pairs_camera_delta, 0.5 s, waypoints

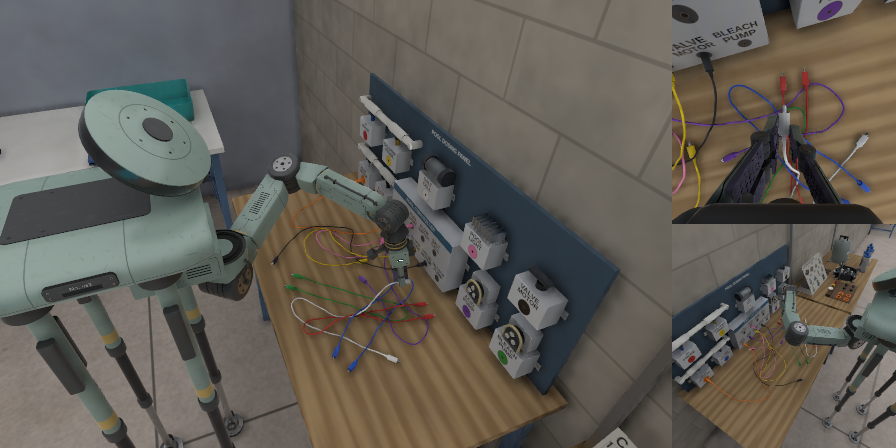R 195 164 1280, 20 75 63, 9 62 -78, 13. Base. Camera 1072, 0 -77 -63

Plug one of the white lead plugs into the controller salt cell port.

position x=+48 y=-64 z=+59 rotation rx=+0.8 ry=-11.7 rz=-10.5 grip=-13 | base forward=+0 left=+0 turn_left=+0.0
